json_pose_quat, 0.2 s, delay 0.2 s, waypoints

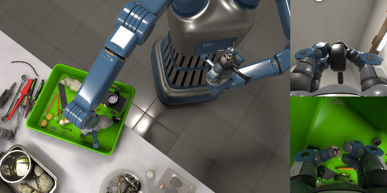R 504 -557 33, 0 7 -100, 5 -100 -7, 13, tips 0 -18 108, 15 17 109, -15 17 109. L 429 -135 312, 5 -20 98, 49 -85 -20, 22, tips 0 23 115, 15 -22 117, -15 -22 117. Camera 687 -402 901, -31 4 -95, 14 99 0
{"right": {"position": [0.504, -0.557, 0.033], "rotation": [0.035, -0.999, -0.023, 0.000], "gripper": 0.013, "thumb": [0.000, -0.018, 0.108], "index": [0.015, 0.017, 0.109], "middle": [-0.015, 0.017, 0.109]}, "left": {"position": [0.429, -0.135, 0.312], "rotation": [0.253, 0.001, 0.102, -0.962], "gripper": 0.022, "thumb": [0.000, 0.023, 0.115], "index": [0.015, -0.022, 0.117], "middle": [-0.015, -0.022, 0.117]}}

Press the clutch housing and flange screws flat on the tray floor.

{"right": {"position": [0.497, -0.548, 0.033], "rotation": [0.033, -0.958, 0.285, -0.026], "gripper": 0.012}, "left": {"position": [0.429, -0.135, 0.313], "rotation": [0.258, -0.001, 0.103, -0.961], "gripper": 0.008, "thumb": [0.000, 0.008, 0.107], "index": [0.008, -0.009, 0.110], "middle": [-0.006, -0.010, 0.111]}}
